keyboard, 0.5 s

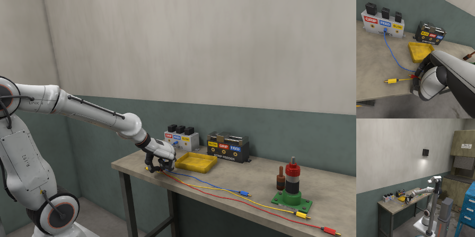R -115 479 983, -12 97 21, 93 3 38, 0, tips 25 55 154, 25 84 156, 9 62 100, -14 58 89, -30 56 81. Base. Camera 1355, -2 24 97, 100 8 0

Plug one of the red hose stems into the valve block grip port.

> a4 r36 w102 k6 e20 j5 thumb 0 4 -1 index 1 -5 -2 middle 0 0 -2 ring -1 1 -3 little 1 0 -1
